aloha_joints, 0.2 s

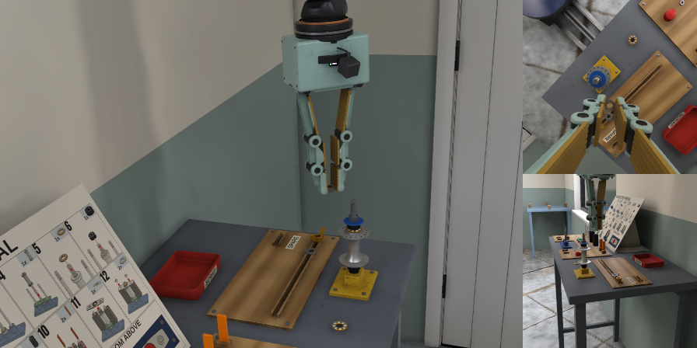R joints 8 37 98 0 46 -134, 807 -103 199, -1 0 -100, 81 59 -1, 16. Torso joints 164. Camera 548 862 612, 34 -86 -37, -94 -35 -6
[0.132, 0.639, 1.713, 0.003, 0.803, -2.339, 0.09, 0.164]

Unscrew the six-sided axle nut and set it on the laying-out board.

[0.134, 0.713, 1.661, -0.001, 0.769, -2.173, 0.05, 0.164]
